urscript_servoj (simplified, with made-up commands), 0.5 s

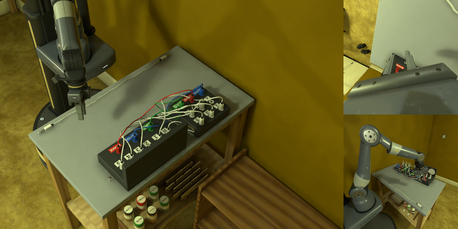R joints 29 28 82 -2 54 -72, 504 -249 951, 22 -15 -96, -67 70 -26, 27. Torso joints 421. Base. Camera 1470 -730 2144, -47 46 -75, 68 73 2
servoj([0.4998, 0.4896, 1.4364, -0.0356, 0.9461, -1.2545])
rq_move(193)
set_torso([0.421])
set_base([0.000, 0.000, 0.0000])

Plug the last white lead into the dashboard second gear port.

servoj([0.4217, 0.3663, 1.6884, -0.5570, 0.9168, -1.2463])
set_base([0.000, 0.000, -0.0001])
